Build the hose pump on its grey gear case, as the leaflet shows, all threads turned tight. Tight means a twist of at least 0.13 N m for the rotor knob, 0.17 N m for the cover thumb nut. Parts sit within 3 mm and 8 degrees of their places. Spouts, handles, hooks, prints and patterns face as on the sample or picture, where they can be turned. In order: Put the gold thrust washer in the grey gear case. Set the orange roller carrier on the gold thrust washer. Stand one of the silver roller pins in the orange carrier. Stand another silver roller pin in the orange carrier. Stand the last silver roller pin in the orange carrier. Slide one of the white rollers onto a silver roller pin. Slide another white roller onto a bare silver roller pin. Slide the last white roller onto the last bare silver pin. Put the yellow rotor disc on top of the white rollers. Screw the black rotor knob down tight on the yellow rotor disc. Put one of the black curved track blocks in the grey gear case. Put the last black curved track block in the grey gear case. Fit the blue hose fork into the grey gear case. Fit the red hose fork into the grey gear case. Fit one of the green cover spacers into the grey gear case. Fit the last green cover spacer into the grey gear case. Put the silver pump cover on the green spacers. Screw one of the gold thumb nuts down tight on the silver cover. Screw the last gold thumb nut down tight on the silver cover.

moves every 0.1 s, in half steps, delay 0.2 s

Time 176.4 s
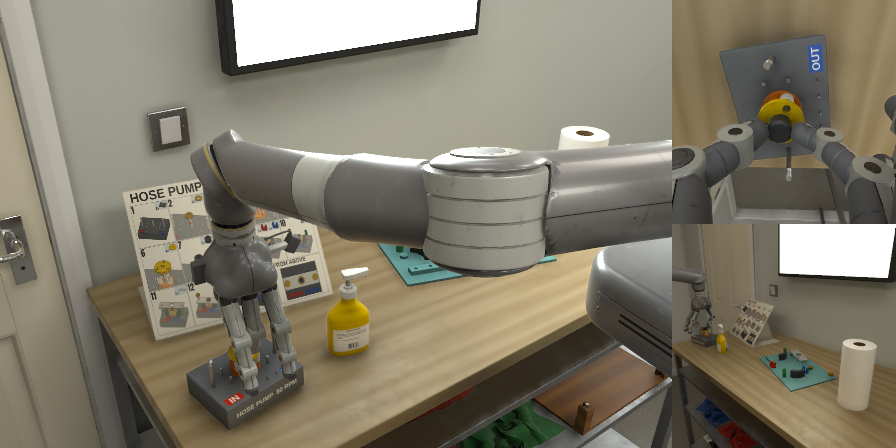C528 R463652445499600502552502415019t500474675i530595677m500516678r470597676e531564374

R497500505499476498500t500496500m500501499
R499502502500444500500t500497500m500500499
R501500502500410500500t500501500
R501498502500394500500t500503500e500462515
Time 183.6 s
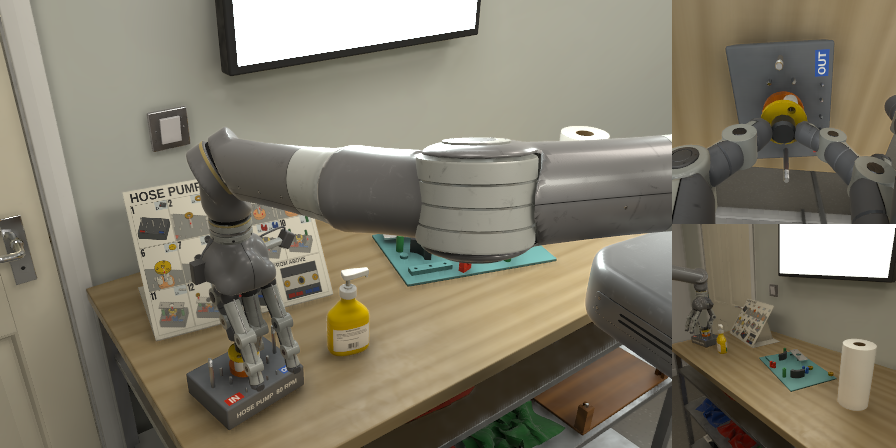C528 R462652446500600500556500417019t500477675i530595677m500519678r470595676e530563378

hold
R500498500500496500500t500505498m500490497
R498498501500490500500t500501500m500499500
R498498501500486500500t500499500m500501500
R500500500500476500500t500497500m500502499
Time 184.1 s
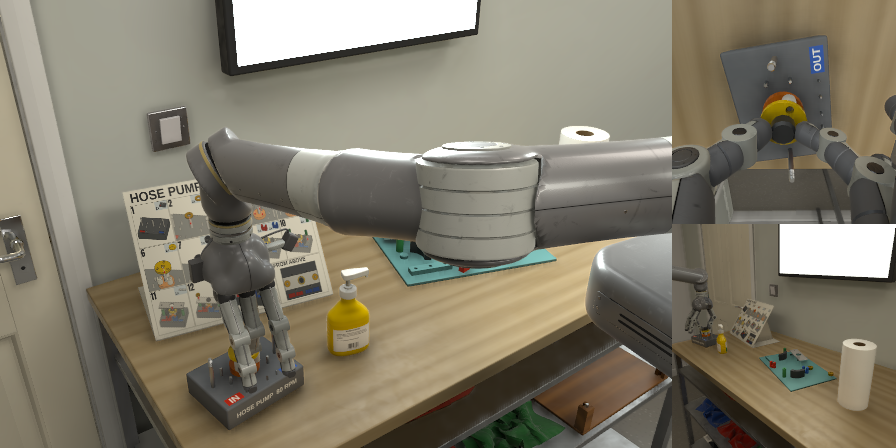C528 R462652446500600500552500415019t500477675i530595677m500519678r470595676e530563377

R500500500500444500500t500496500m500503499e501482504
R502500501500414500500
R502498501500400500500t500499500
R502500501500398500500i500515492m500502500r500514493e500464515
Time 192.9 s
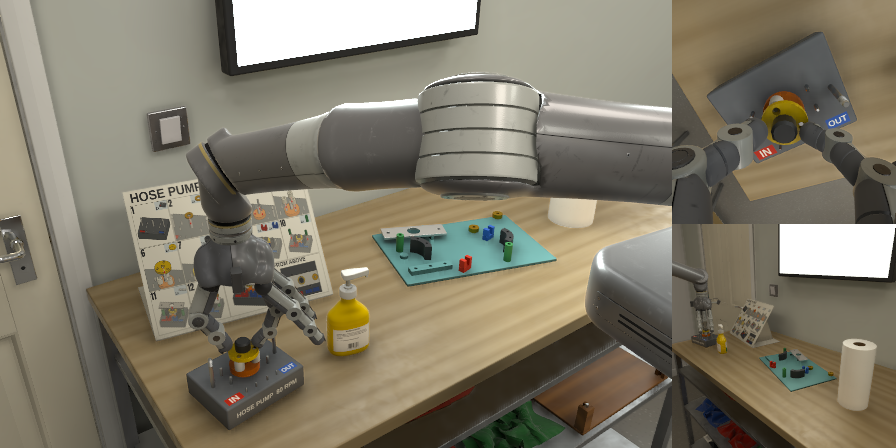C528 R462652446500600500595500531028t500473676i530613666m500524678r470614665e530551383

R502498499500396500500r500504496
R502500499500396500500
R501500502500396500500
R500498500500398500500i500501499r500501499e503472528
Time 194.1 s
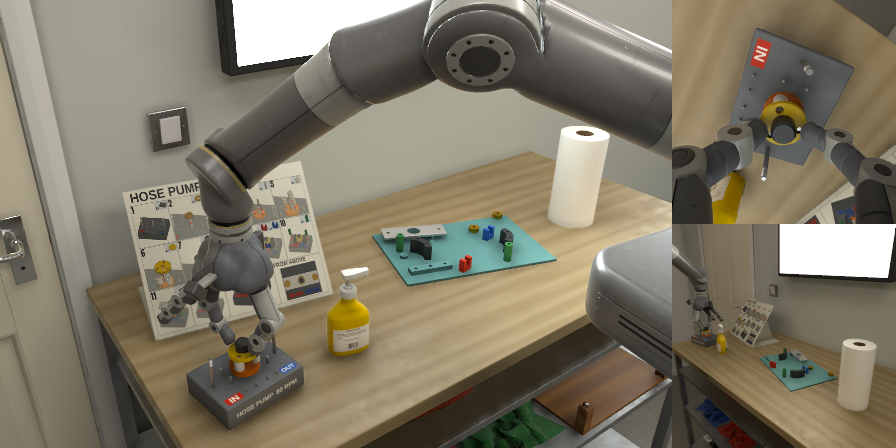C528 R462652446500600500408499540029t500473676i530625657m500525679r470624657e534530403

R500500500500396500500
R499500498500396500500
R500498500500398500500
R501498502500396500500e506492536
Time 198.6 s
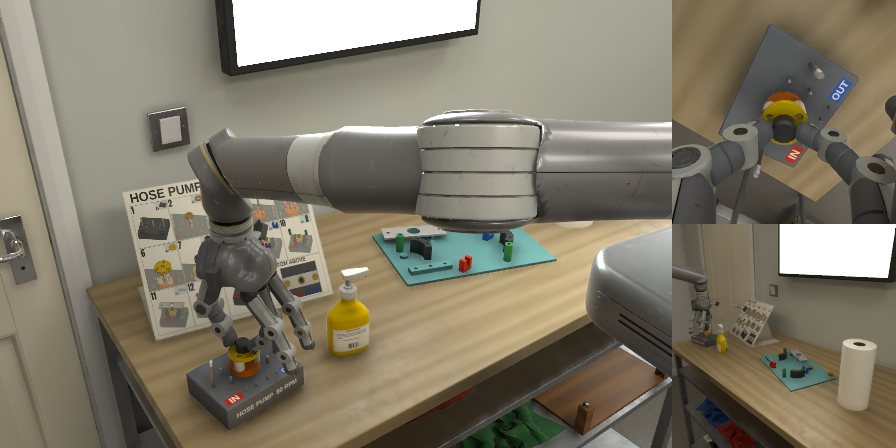C528 R462652446500600500590500456019t500478676i530595676m500520678r470596676e530557379

R500498500500558500500
R500500500500520500500
hold
hold
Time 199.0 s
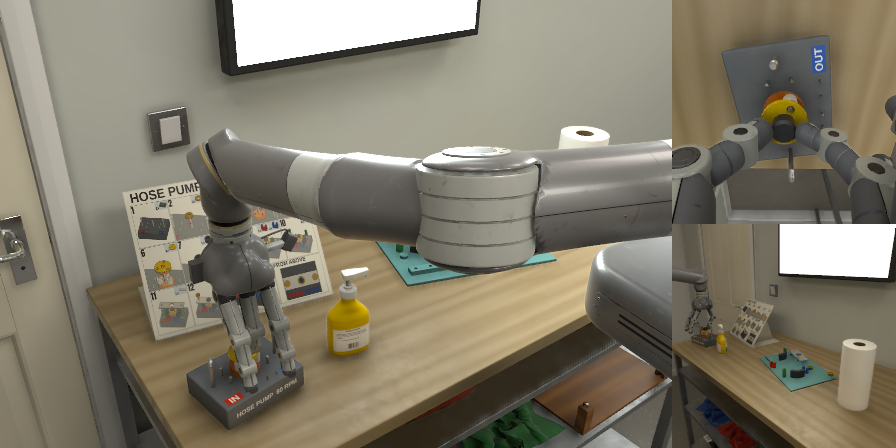C528 R462652446500600500552500415019t500478676i530595676m500520678r470596676e530565377

R500498500500496500500t500508497m500487495r500499500
R500498500500492500500t500503499m500496499
R500500500500486500500t500499500m500501500r500501500
R500500500500476500500t500498500m500502500r500501500
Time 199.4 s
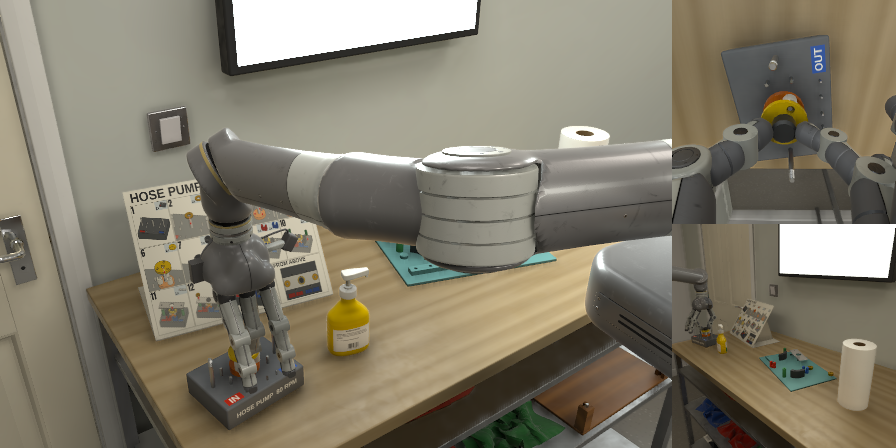C528 R462652446500600500553500415019t500478676i530595676m500520678r470595676e530565377

R502500499500446500500t500496500m500503500
R502500499500414500500t500496500m500503500
R502498501500400500500
R501498502500398500500t500499500i500505497m500502500r500505497e500466515
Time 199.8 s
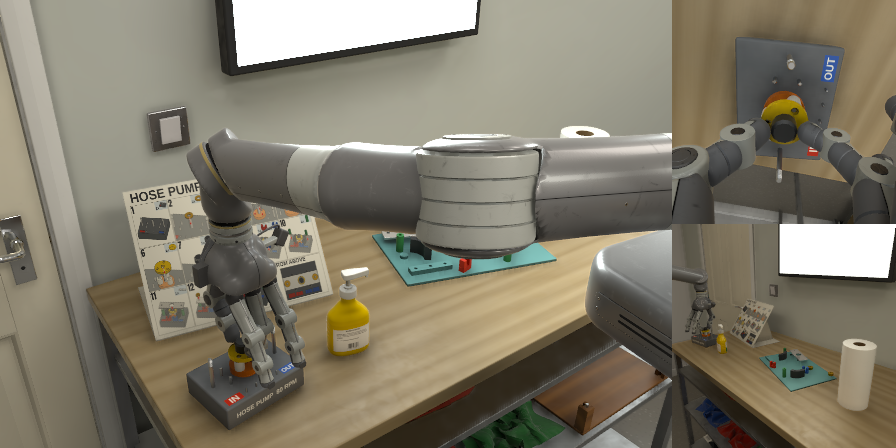C528 R462652446500600500577500436025t500475676i530595676m500523679r470596676e530562378

R500500500500398500500i500515492r500515492
R500500500500398500500i500517491r500519489
R500498500500398500500i500516490r500518488
R501500502500398500500i500513491r500512491e501466520
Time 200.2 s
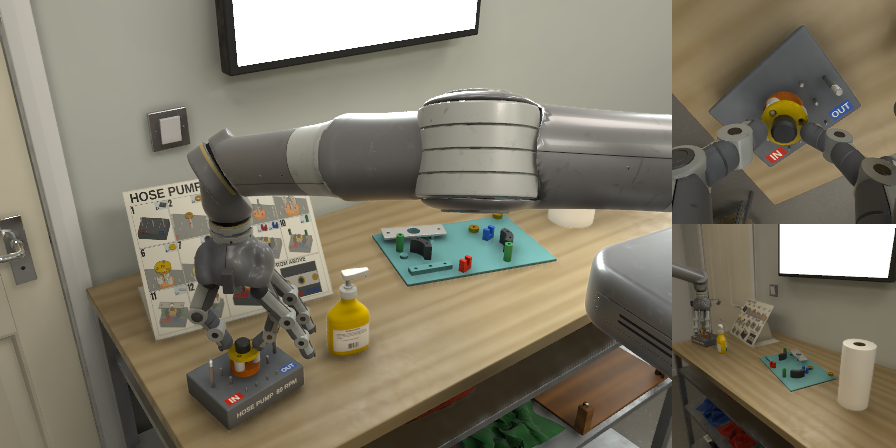C528 R462652446500600500600500500029t500473676i530601673m500525679r470602673e530553381

R500500500500398500500i500510492r500508493
R502500499500400500500i500508494r500505496
R502498499500400500500r500504497
R500498500500398500500i500502498e505470526
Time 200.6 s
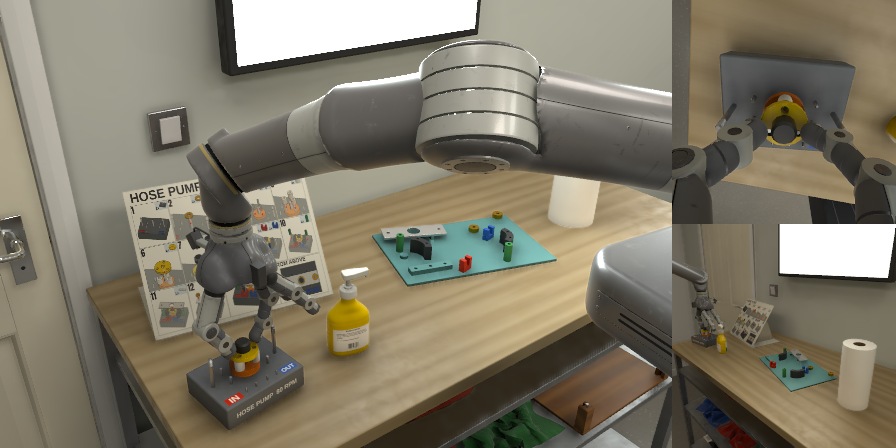C528 R462652446500600500563500578029t500473676i530621661m500525679r470621660e531545386

R500498500500398500500i500501499
R502500499500400500500i500503497
R500498500500398500500
R501498502500398500500e504476530
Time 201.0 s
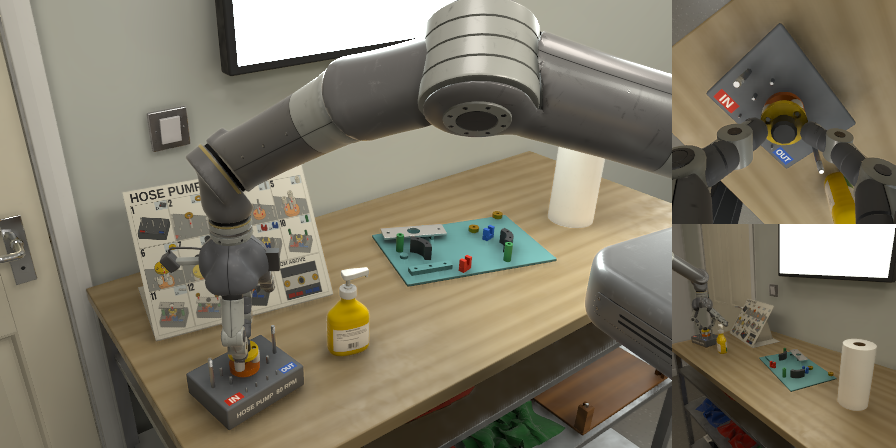C528 R462652446500600500490500599029t500473676i530622660m500525679r470624657e532538393

R500500500500400500500m500500499
R502500499500398500500
R502500501500398500500
R501498502500400500500
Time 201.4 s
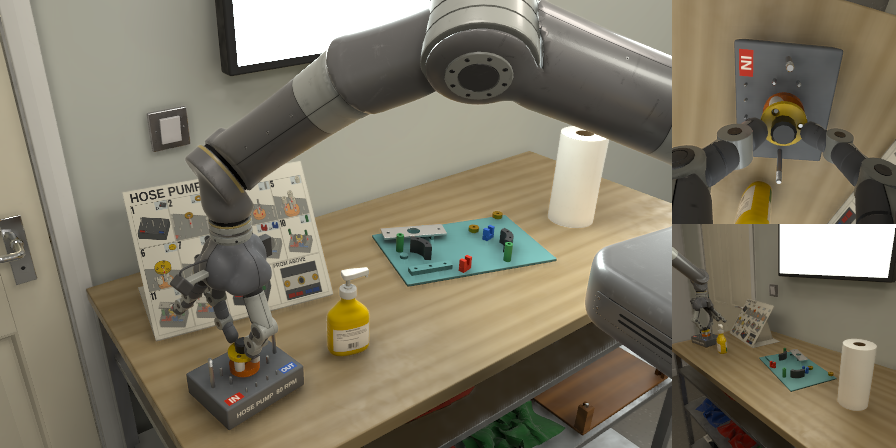C528 R462652446500600500423500563029t500473676i530622659m500525678r470624657e533532400

R500500500500400500500e505486532
R500498500500398500500
R502500499499398498500
R501498502500398500500
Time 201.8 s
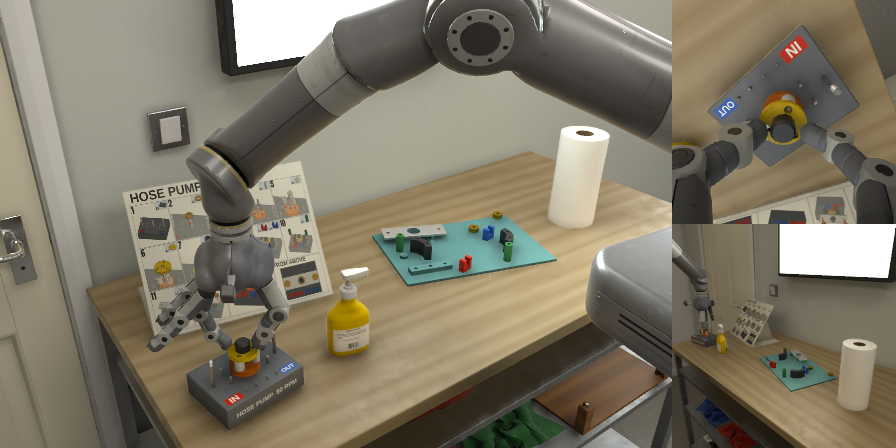C528 R462652446500600500401500490029t500473676i530622659m500525678r470624658e534527408

R500500500500400500500
R500500500500400500500e506492531
R500500500500398500500
R500500500500406500500
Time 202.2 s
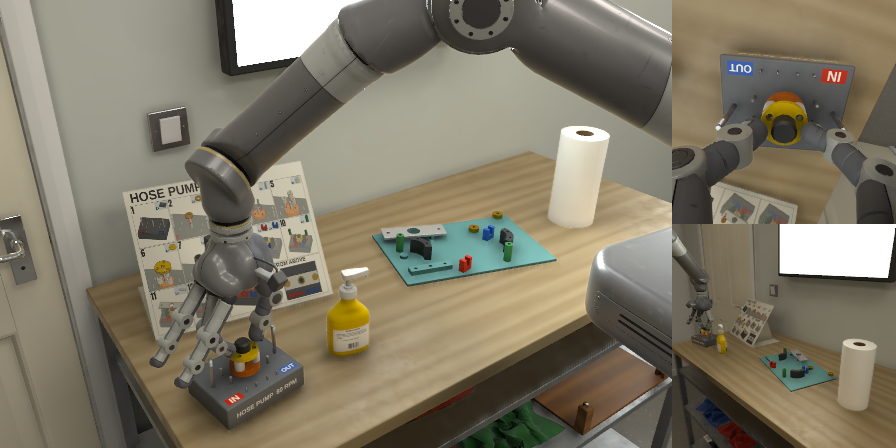C528 R462652446500600500437500423029t500473676i530622659m500525678r470624658e536524417

R501498502500442500500
hold
R501500498
hold
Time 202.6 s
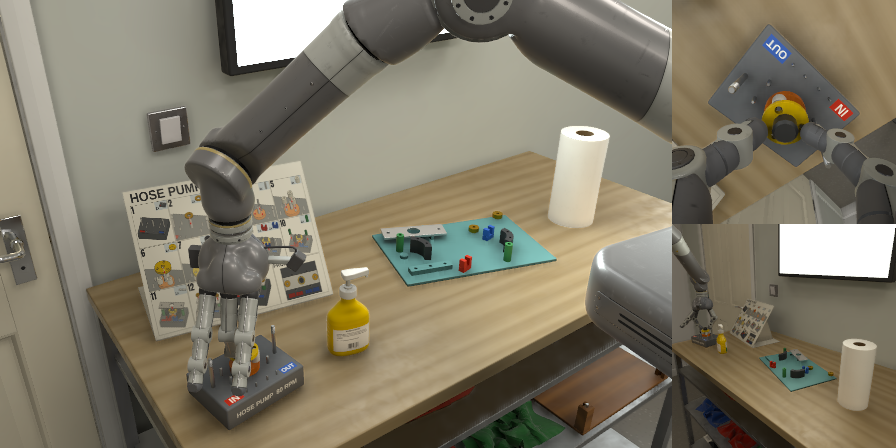C528 R462652447500600500488500401029t500473676i530622659m500525678r470624658e537523423

hold
R500500500500500500500
R500502500500502500500t500505500i500503498m500496500
R500502500500506500500
R501502502500510500500t500505500m500496500
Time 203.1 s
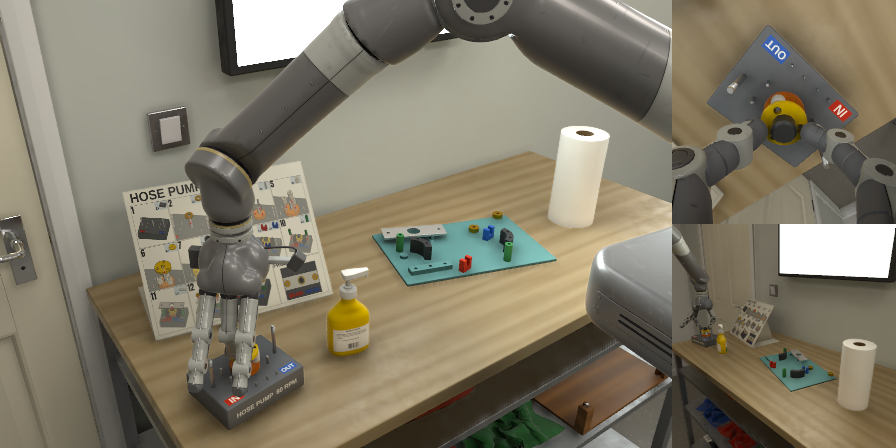C528 R462652446500600500487500401029t500473676i530622659m500525678r470624658e537523423

R500502500500514500500t500501500m500496500
R499502498500538500500t500502499m500497499
R502502499500574500500t500505498i500496504m500492497r500498502e494506469
R502500499500598500500t500510497i500493506m500488496r500494505
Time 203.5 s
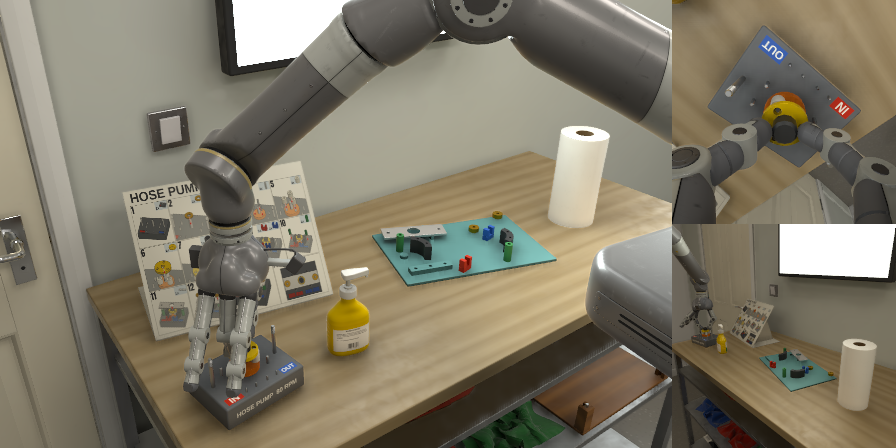C528 R462652446500600500480500402022t500477676i530624657m500522678r470624658e537523423

R500500500500604500500t500510497i500493506m500487496r500490508
R500500500500604500500i500492506
R500500500500606500500i500492506r500492506e492514456
R500500500500606500500i500492506r500492505
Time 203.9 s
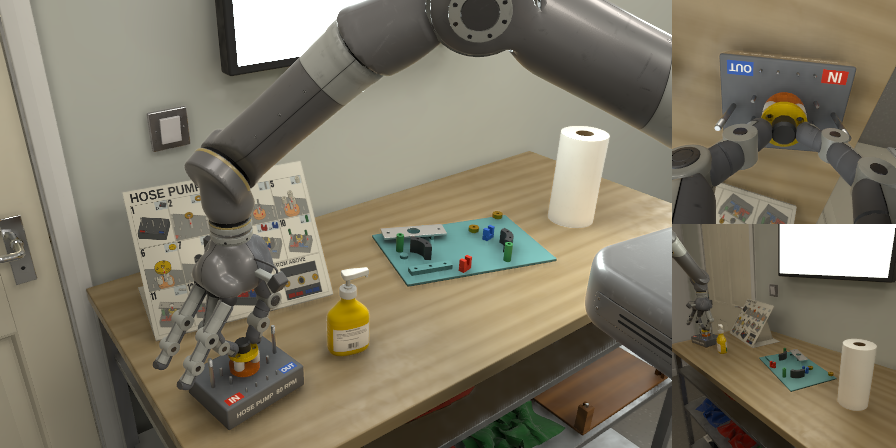C528 R462653446500600500423500436019t500478676i530619662m500520677r470618662e536525416

R500500500500604500500i500492505r500492505
R500500500500604500500i500492505r500492505
R500500500500604500500i500493504r500492505e494522456
R500500500502604499500i500493504r500493504
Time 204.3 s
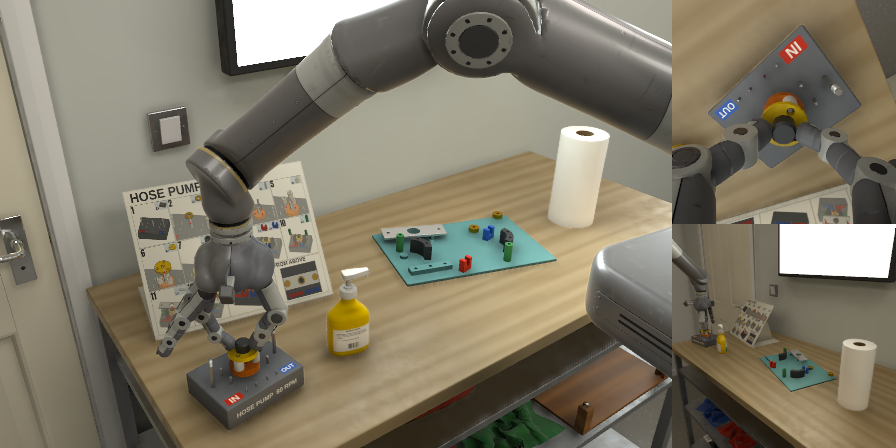C528 R462653446500600500401500511019t500478676i530609669m500520677r470608669e534528407

R500500500502606499500
R500500500500606500500i500495502
R500500500500604500500r500498501
R500500500500604500500i500496501r500498501e494532464
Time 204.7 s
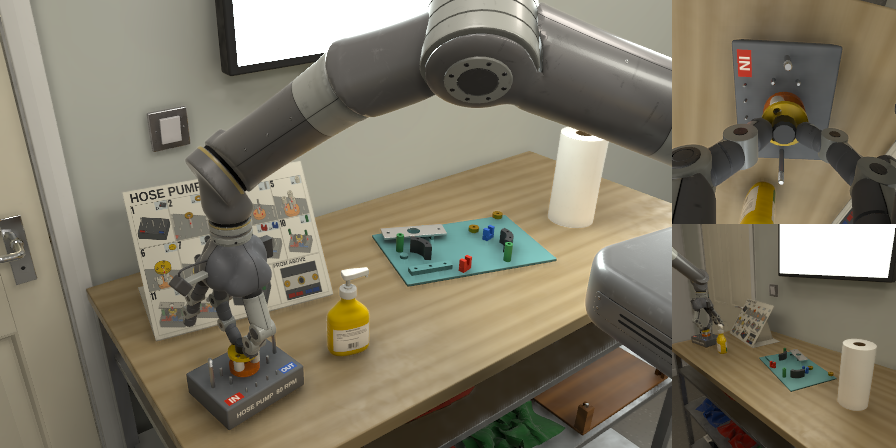C528 R462653446500600500440500580019t500478676i530601674m500520677r470600674e532533398

R500500500500606500500i500496501m500487495r500498501
R500500500500606500500
R500502500500604500500
R502502499500604500500e498538469
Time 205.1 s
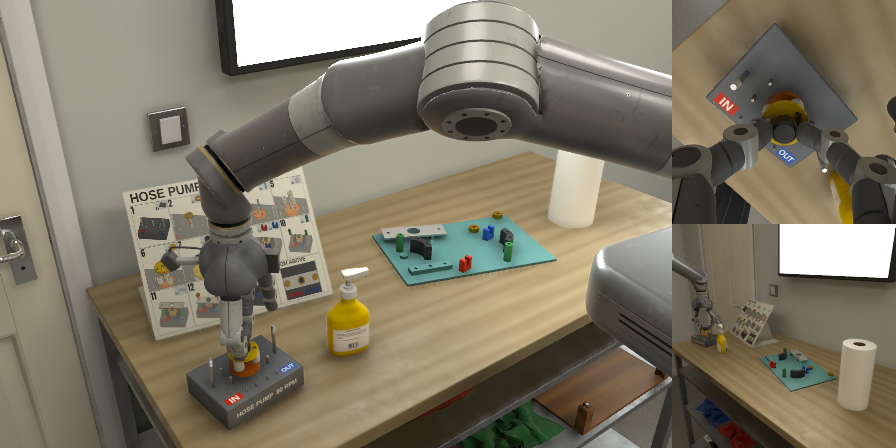C528 R462652446500600500516500599019t500478676i530595675m500520678r470598675e531539391

R502500499500606500500
R500500500500606500500
R501500502502606499500e500538475
R501502502500582500500
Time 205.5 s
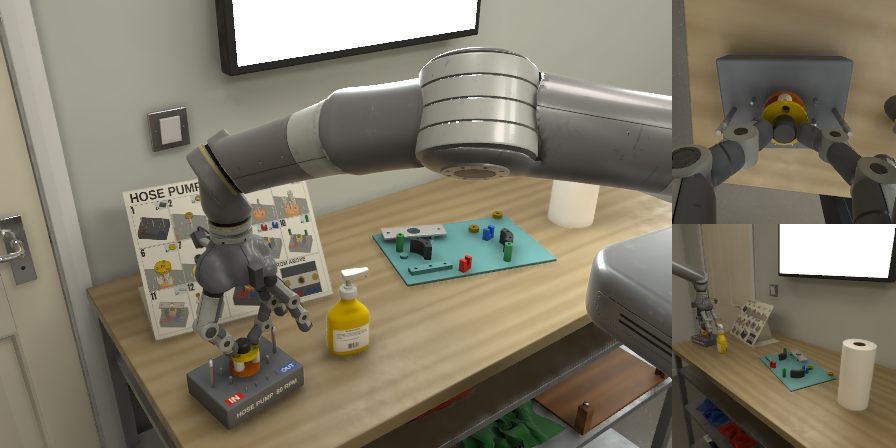C528 R462652446500600500582500557019t500478676i530594676m500520677r470598675e530547385

R500502500500538500500
hold
hold
R501502502500508500500t500511496i500502500m500482494
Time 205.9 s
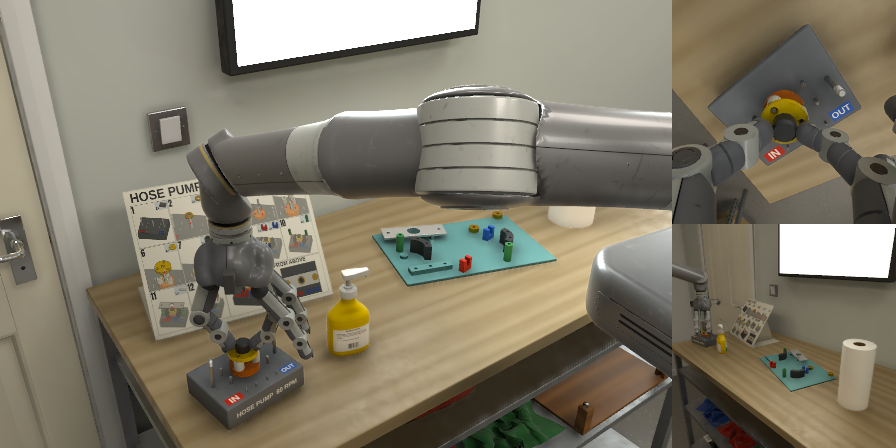C528 R462652446500600500600500503019t500478676i530594676m500521677r470598675e530553382

R501504504500516500500t500520492i500505499m500470487r500501499
R501504504500526500500t500525488i500503499m500462480
R501504504502534499500t500526488i500499500r500499500
R501504504502536499500m500462480r500497501e501520489
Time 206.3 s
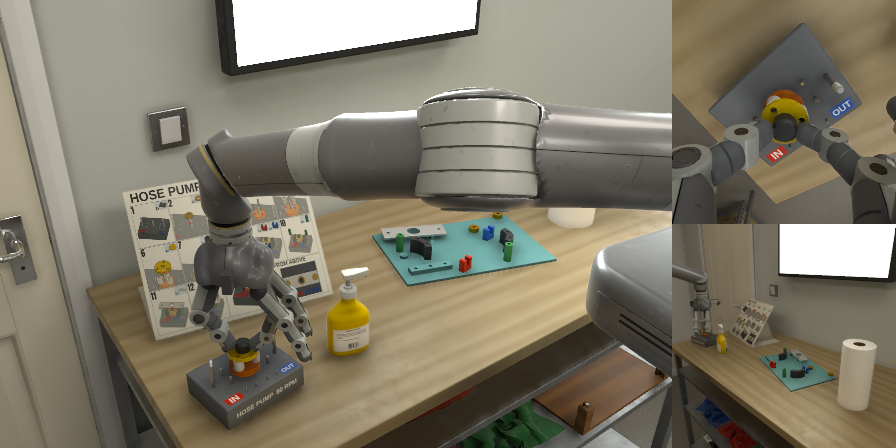C528 R462653446500600499600500498018t500479675i530597675m500520677r470598675e530553381

R503502503500536500500i500498501m500461480
R503502503500536500500
R503504503500532500500
R503502505500520500500
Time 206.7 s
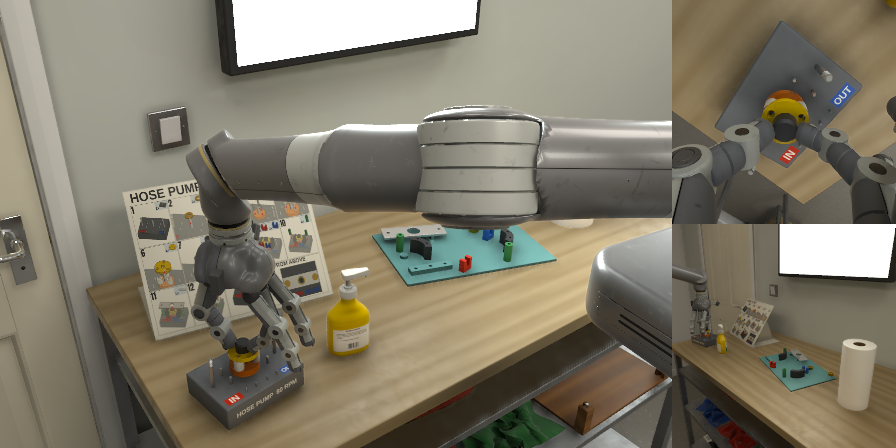C528 R462653446500600500596500472017t500480675i530596676m500520677r470596676e530556380

hold
hold
R500500500500500500500
hold
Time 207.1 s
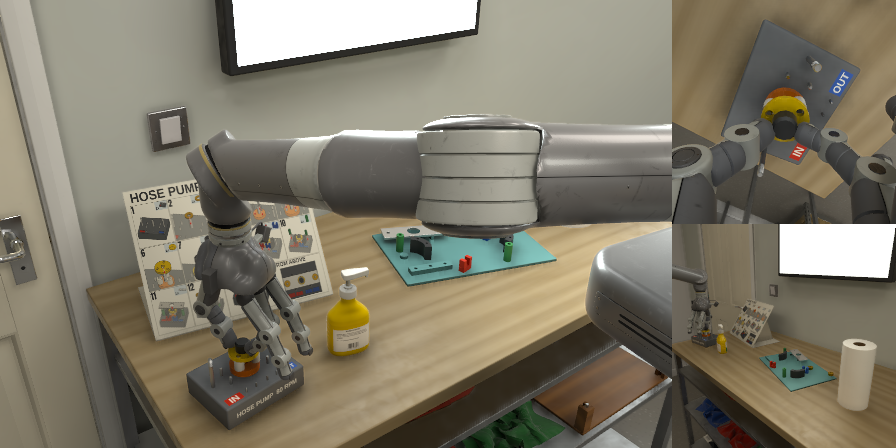C528 R462653445499600500591500458016t500480675i530595676m500519677r470595676e530558379

hold
hold
R500500500500500500500
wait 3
Rt500524489i500499500m500464481
R503500503t500512496m500481493
R504502507502502499500t500499500i500501500m500499500
R505502509t500498500i500501500m500501500
Rt500498500m500502500
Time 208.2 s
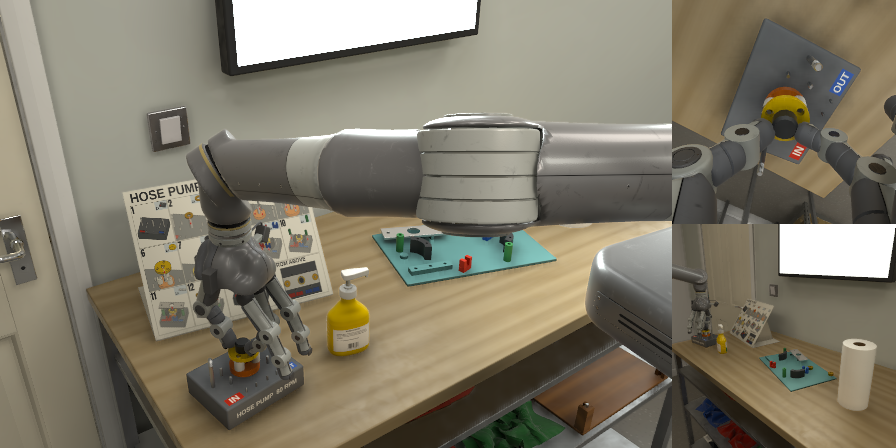C528 R462653445499600499591500459017t500479675i530594676m500520677r470595676e530557379

R503502505499502498500t500498500m500503500
hold
Rt500499499
Rt500499499
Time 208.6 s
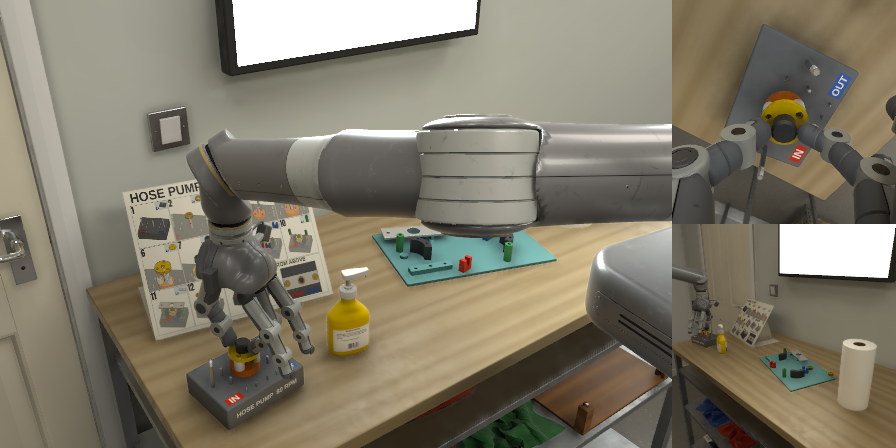C528 R462653446500600500591500458023t500476676i530595676m500522678r470595676e530558379

hold
R500498500m500502500
hold
R500496500i500503498m500501500r500504498
Rt500499501i500516491r500515492
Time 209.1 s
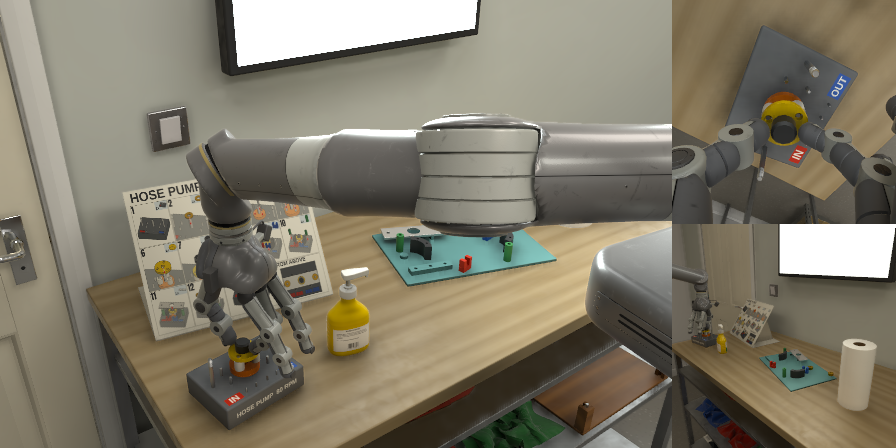C528 R462653446500600500591500458026t500475675i530595676m500524677r470595676e530558380

Ri500517491r500520488
Rt500498501i500516490m500501501r500519488
Ri500514489r500513490
Rt500498500i500511491m500501500r500509493
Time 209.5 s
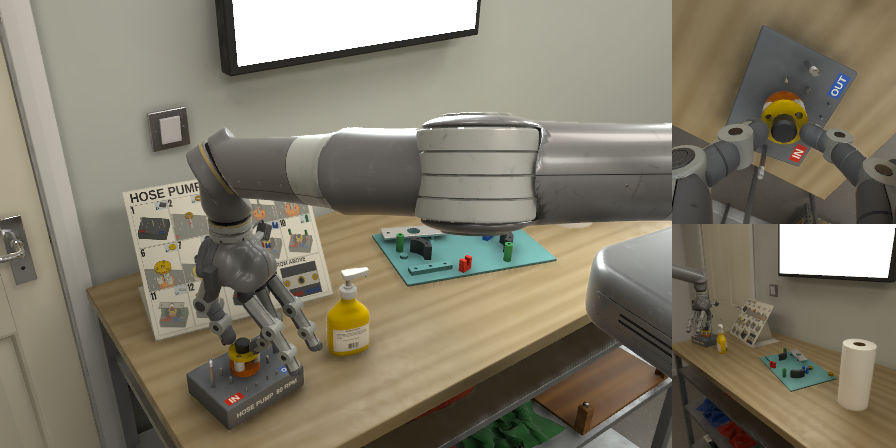C528 R462652446500600500591500458027t500474676i530611668m500524677r470612667e530557380

R500494500t500498500i500508493m500501500r500506495
R500486500
R502478499i500502498
R502472499
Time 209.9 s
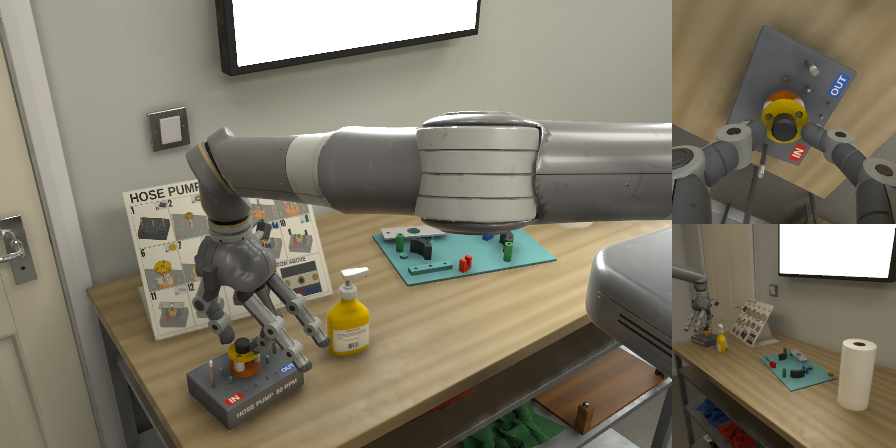C528 R462651446500600500591500458030t500472676i530623658m500526678r470623658e530557380

R500478500
hold
R501500502
hold
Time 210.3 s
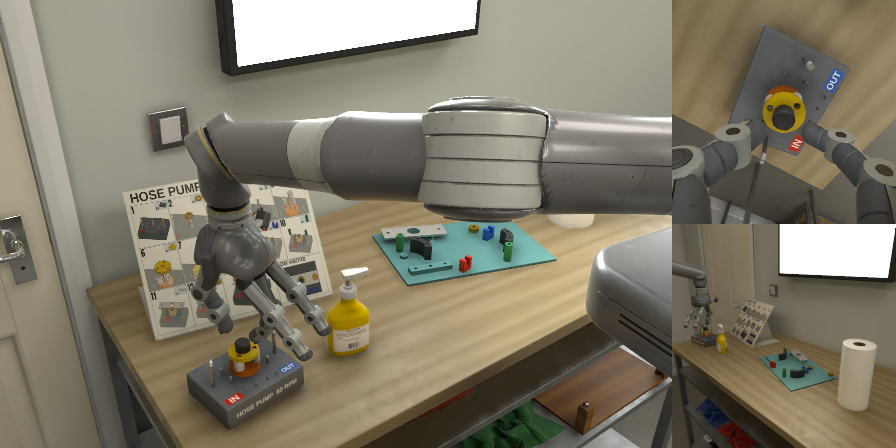C528 R462647446500600500591500458031t500472676i530624657m500526678r470624657e531554379

hold
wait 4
R503474503m500499500
R508446506502498499500t500506499i500499502m500491498r500499501
R518424514502496499500t500503500i500501500m500498500r500501499
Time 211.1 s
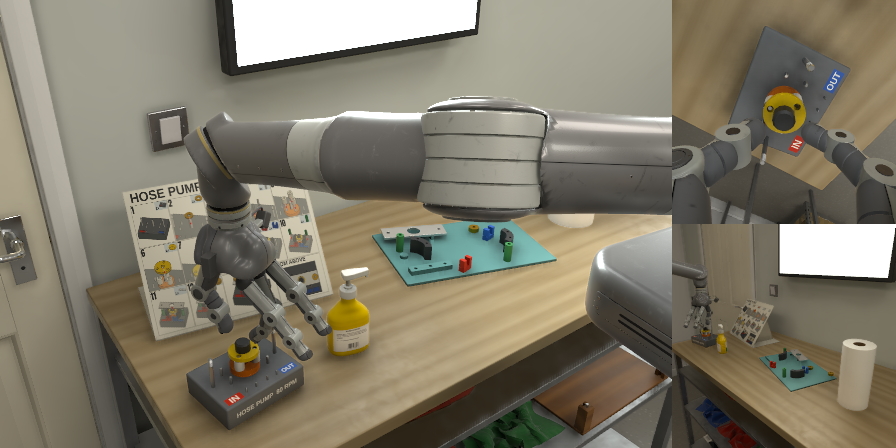C528 R462647446500600500591500458031t500472676i530624657m500526678r470624657e531554379

R530416525502496499500t500507498i500498502m500490497r500498502
R546422541504496499500t500500501i500500499m500502501r500501499e515450500
R563438556503494497500t500499501
R573458563503494497500t500498501i500503497
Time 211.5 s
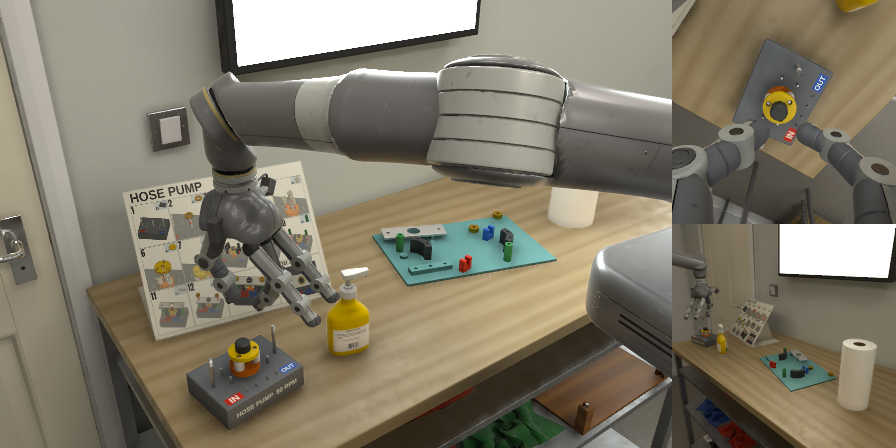C528 R466632450500600501591501460022t500475675i530625657m500520677r470624658e533544379

R577474570503496497500i500503497
R580488572503494497500i500503497
R580494572503494497500
R581498571505494497500i500503497e501484518
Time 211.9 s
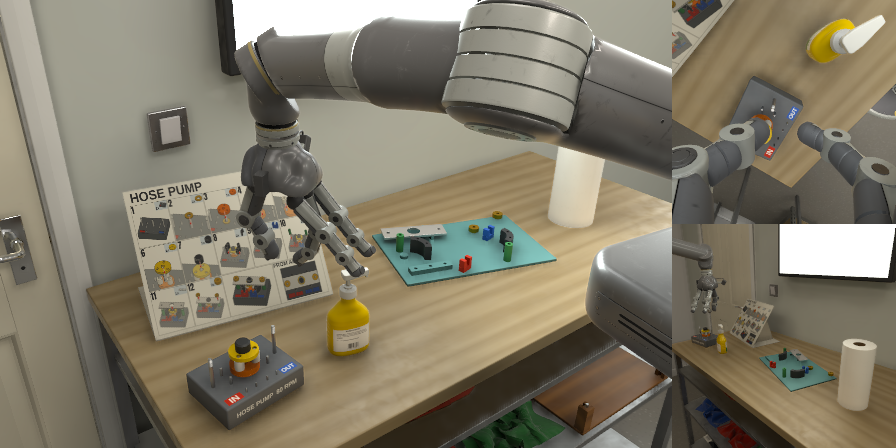C528 R482622463501600504593500463024t500475676i530620661m500523678r470625657e536534380

R581500571506494498500i500506495
R580500572506494498500
R582498573505494497500i500505496
R581500571505494497500i500503497
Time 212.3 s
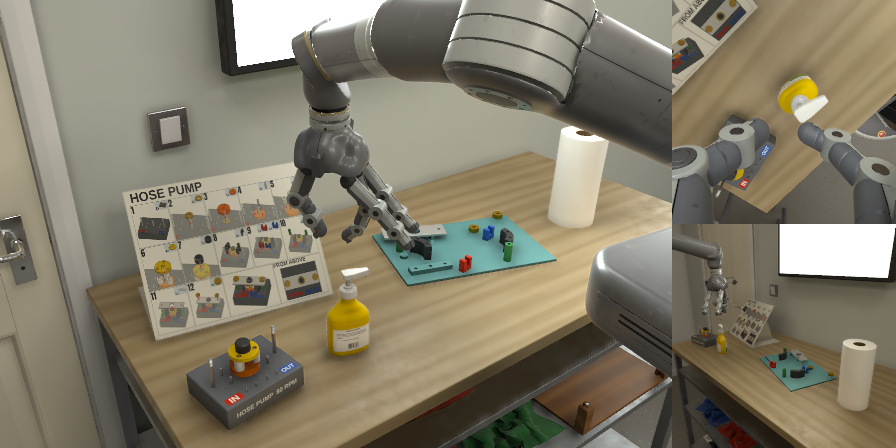C528 R500621478502600507595501468025t500475676i530619662m500523678r470625657e537529385

R581500571506494498500
R580500572506494498500
R580500572506494498500
R580500572504494499500e499488550
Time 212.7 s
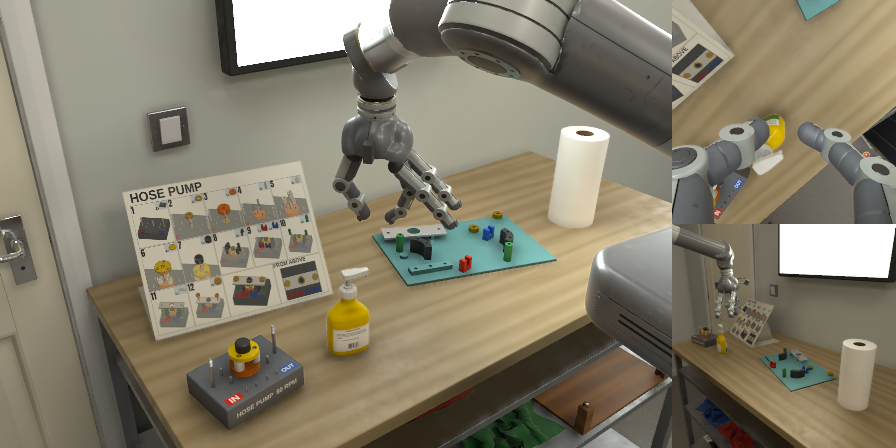C528 R518621494503599511596500473025t500475676i530624657m500523678r470625657e538524394

R581500571506494498500
R581498571506494498500
R581498569506494498500
R581500571506494498500
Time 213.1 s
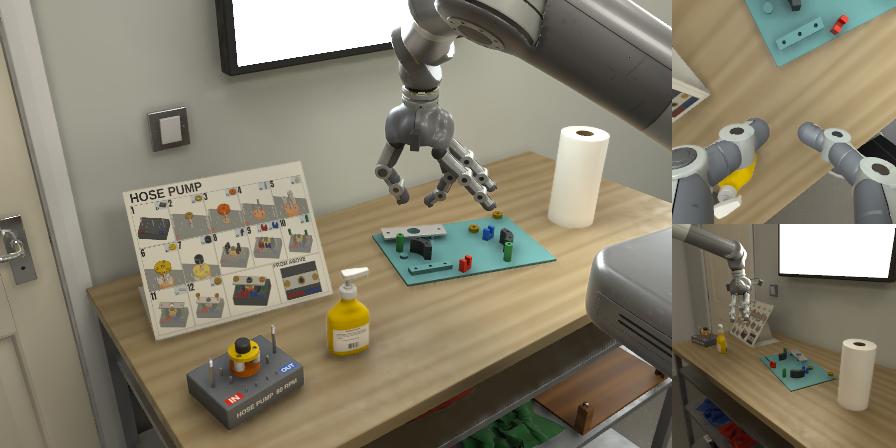C528 R536621510503599514598500478025t500475676i530625657m500523678r470625657e538521406

R581500571506494498500
R581500571506494498500
R581500571506494498500
R580502572506492498500e518496574
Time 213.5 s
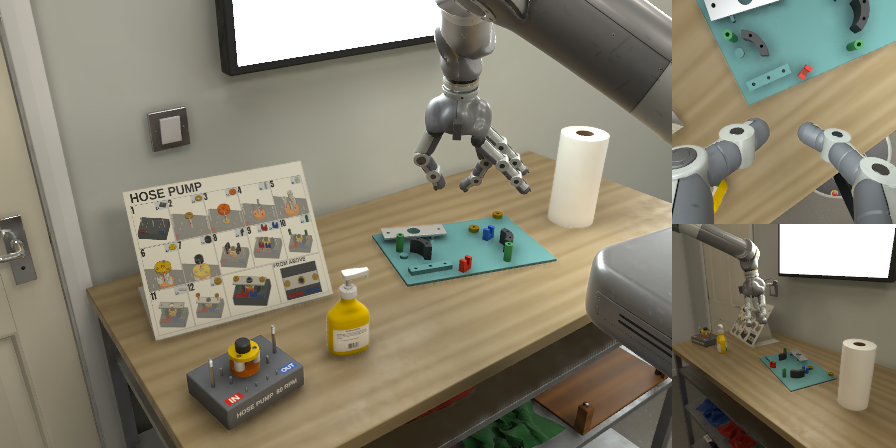C528 R554621525503598518599500483025t500475676i530625657m500523678r470625657e541517421

R579506570504494501500e520500575
R578520568504494501500
R575534565506494498500
R566552559506496498500
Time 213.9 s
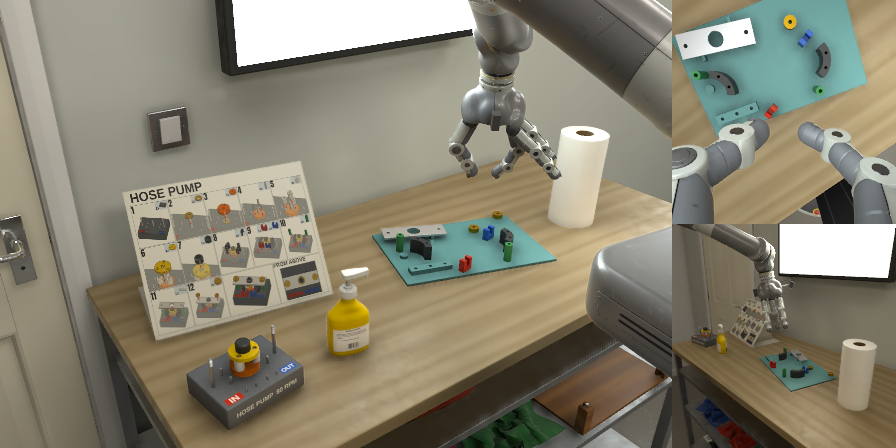C528 R573622540502598521599500489025t500475676i530625657m500523678r470625657e546516438

R555572549506496500500
R541588537506494500500
R529594523e504548555
R515590510504496499500e496550540
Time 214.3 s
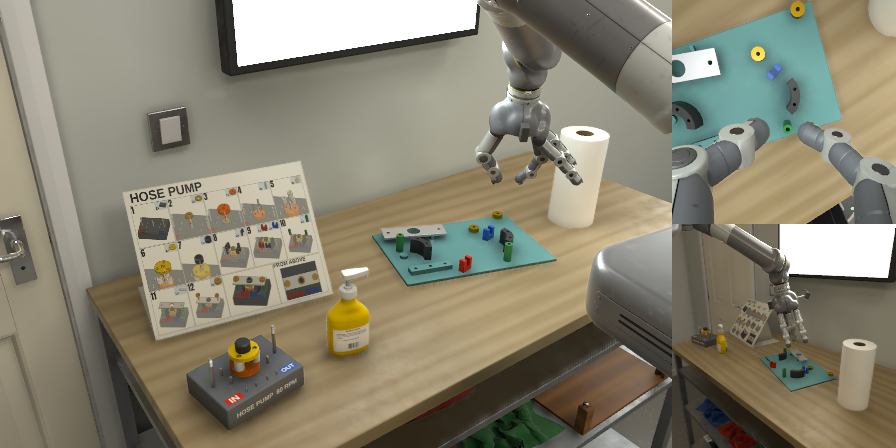C528 R588633553502597524600500493025t500475676i530625657m500523678r470625657e551521456

R503580503504496499500
R500564500504498501500
R499548498
R499524498
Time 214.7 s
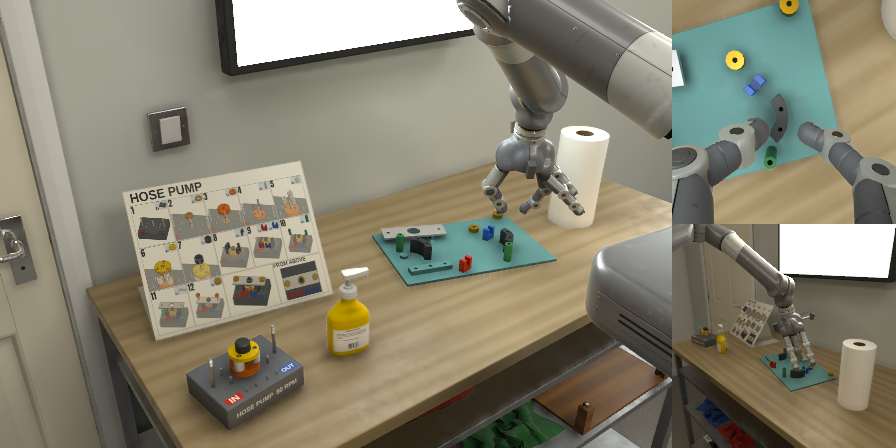C528 R592653557501597526600500497025t500475676i530625657m500523678r470625657e552531467

hold
hold
R500500500
hold
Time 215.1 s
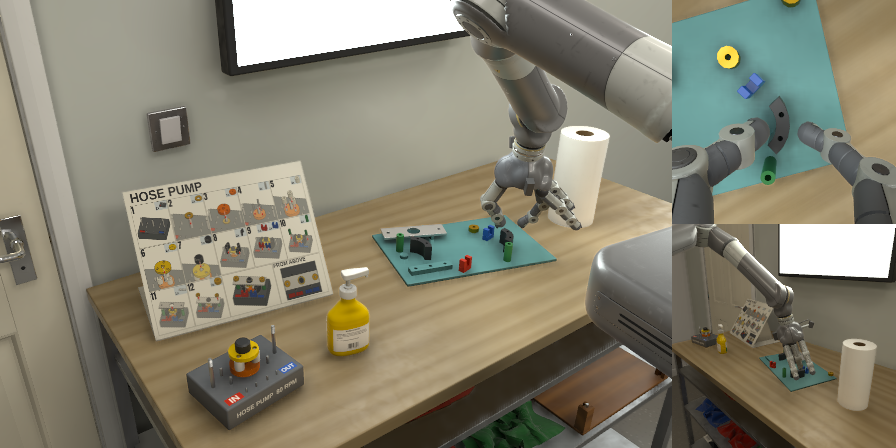C528 R592659557501596527600500497025t500475676i530625657m500523678r470625657e552534469

R500508500
R499520498
R499530498
R498534501
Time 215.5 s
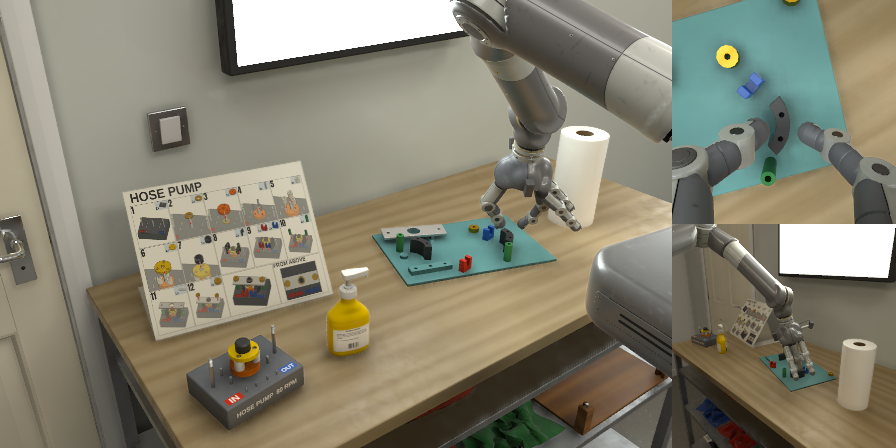C528 R592660557501596527600500497025t500475676i530625657m500523678r470625657e552534469

R500532500
R502524499
R500514500
hold
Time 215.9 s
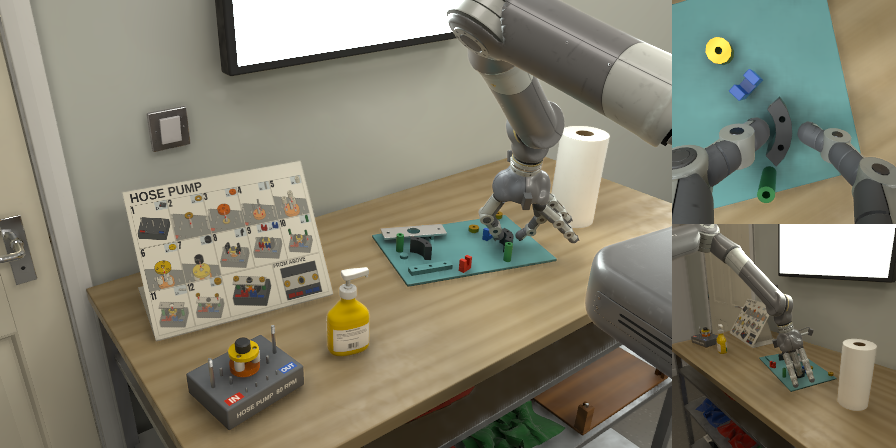C528 R592667557501596527600500497025t500475676i530625657m500523678r470625657e552538471

hold
hold
Rt500505500m500495500
R499500498
Rt500505500m500495500
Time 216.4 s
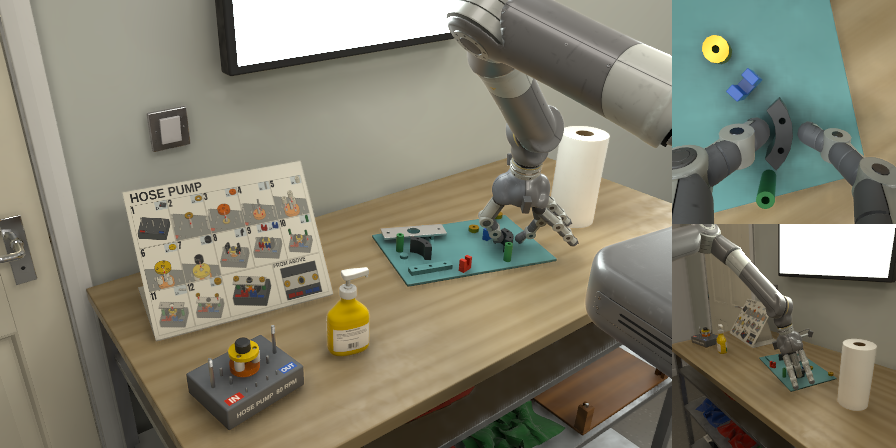C528 R592669557501596527600500497025t500475676i530625657m500523678r470625657e552539472

Rt500505500m500495500
Rt500505500m500495500
Rt500505500m500495500
Rt500507497i500497503m500488495r500497503
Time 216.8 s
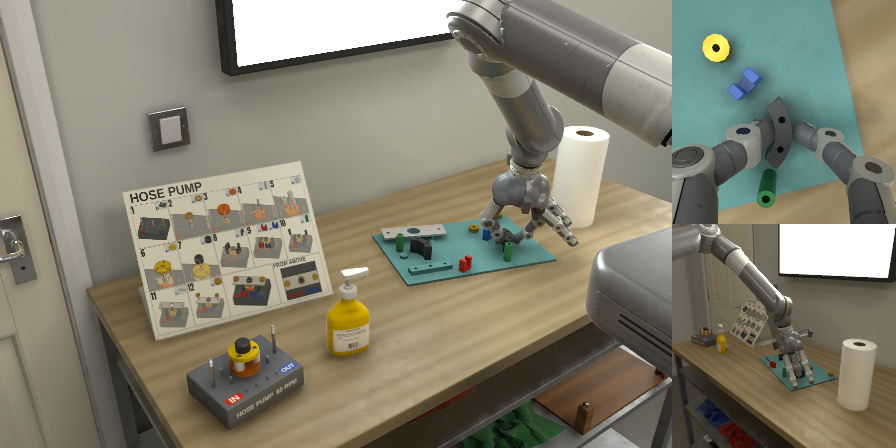C528 R592669556501596527600500497013t500481676i530625657m500517678r470625657e552539472

Rt500515493i500493506m500475488r500493506
Rt500522489i500493506m500466481r500493506
Rt500521490i500492506r500492506
R502490499500498500500t500521490i500492506m500466482r500492506
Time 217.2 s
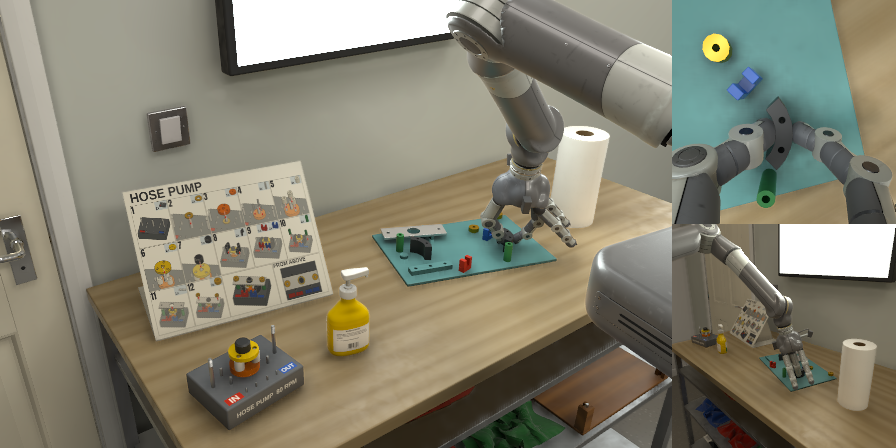C528 R592669556501596527600500497009t500483675i530620661m500515678r470620661e552539472

R502476499500496500500i500492506r500492506
R502468499500488500500i500492505r500492505
R502474499500476500500i500492505r500492505e515474502
R504482501500466500500i500492505r500492505
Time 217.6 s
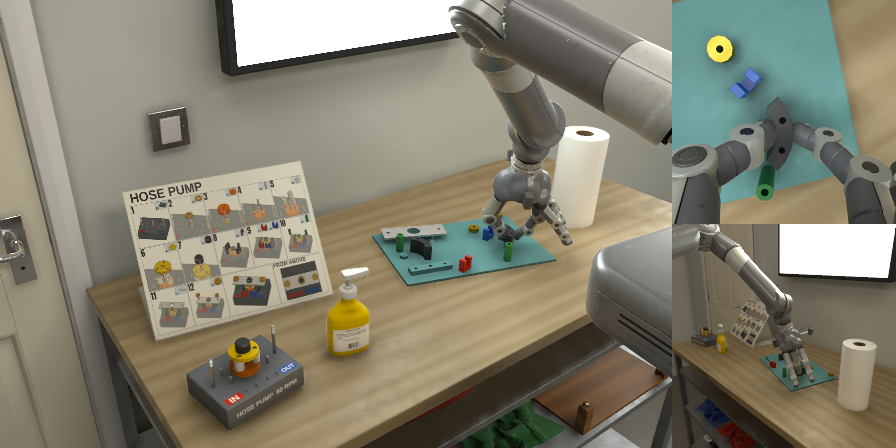C528 R592665556500596528600500499008t500484675i530611668m500515678r470611668e553537471

R504484501500462500500i500492505r500492505
R506486500500464500500
R508488500500464500500
R510490499498464501500
